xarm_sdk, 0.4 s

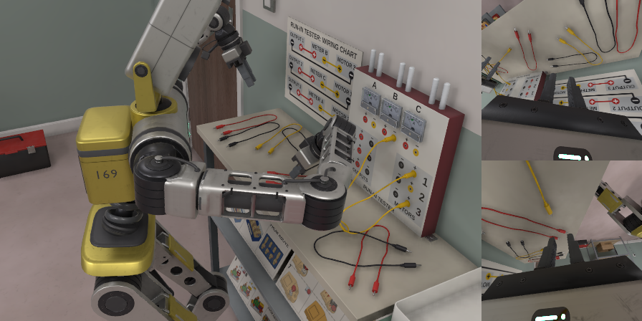R 394 73 104, -31 49 -82, -85 -53 1, 22. L 312 388 244, 44 -15 -88, 31 95 0, 23. Base. Camera 111 -972 798, 10 85 -52, 99 -13 -1
right.set_servo_cartesian([393.7, 73.3, 103.9, 179.6, 35.2, -58.1])
right.set_gripper_position(174)
left.set_servo_cartesian([312.1, 387.5, 244.0, -180.0, 27.9, 161.8])
left.set_gripper_position(176)
base.move(0.0, 0.0, 0.0)

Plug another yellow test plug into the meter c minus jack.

right.set_servo_cartesian([411.7, 81.5, 61.4, 180.0, 35.0, -56.5])
left.set_servo_cartesian([311.9, 387.2, 243.9, -179.9, 27.9, 161.8])
base.move(0.2, 0.1, 0.0)
